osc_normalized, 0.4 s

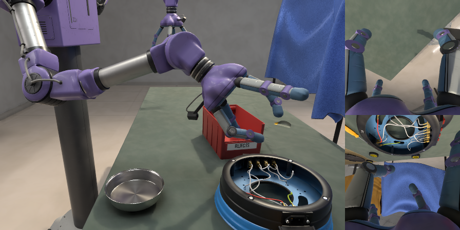R 784 -495 958, 78 -23 -59, 58 61 54, 62, tips 0 -41 179, 144 0 160, 0 41 179, -144 0 160. L 444 406 1091, 0 0 -100, 0 -100 0, 195, tips 0 110 179, 110 0 179, 0 -110 179, -110 0 179. Camera 632 -1030 1152, -12 94 -32, 99 13 0

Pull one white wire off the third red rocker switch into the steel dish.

[0.190, 0.160, -0.163, 0.022, 0.411, 0.137, 0.36, 0.000, 0.000, 0.000, 0.000, 0.000, 0.000, 0.000, 0.000, 0.000, 0.000, 0.000, 0.000, 0.000, 0.000, 0.000, 0.000, 0.000, 0.000, -1.00, 0.000, 0.000, 0.000, 0.000, 0.000, 0.000, 0.000, 0.000, 0.000, 0.000, 0.000, 0.000]
